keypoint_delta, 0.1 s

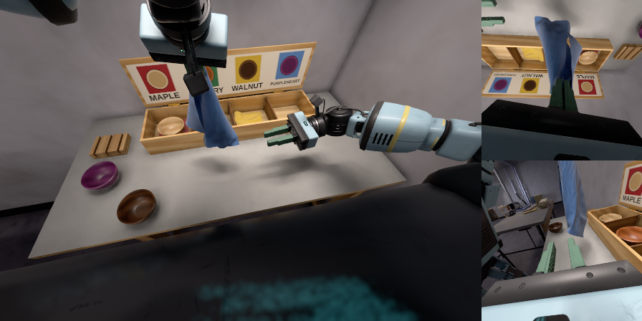R 87 359 328, -97 14 -20, -20 1 98, 25. L -88 173 327, -13 84 53, -99 -12 -5, 2. Base. Head -12 55. Camera 550, 0 82 57, 100 0 0

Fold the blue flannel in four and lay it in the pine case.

R497497501500498500500498500 L504505504490497498481496502 B500500500
